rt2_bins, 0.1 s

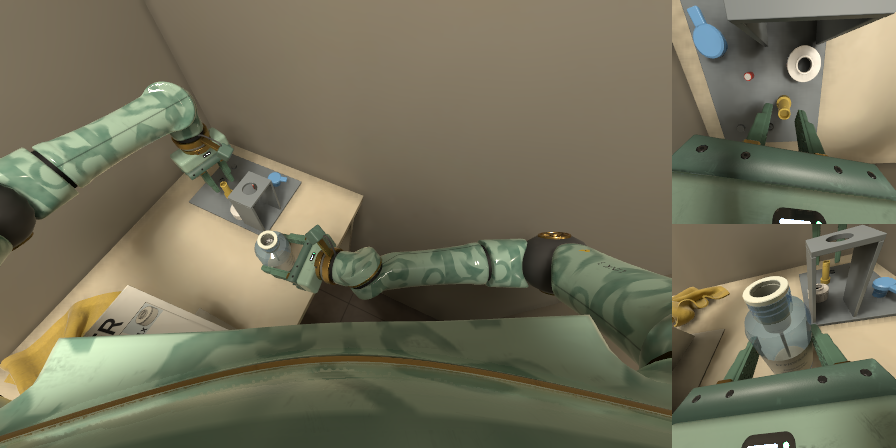R 324 118 63, 36 86 -37, 92 -39 0, 68. L 518 265 69, -4 -5 -100, -73 69 0, 33. Base. Camera 113 -3 587, 47 -2 -88, -4 -100 0

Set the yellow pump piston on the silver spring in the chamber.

0 128 128 128 128 128 128 111 128 128 126 128 128 128 178 128 128 128
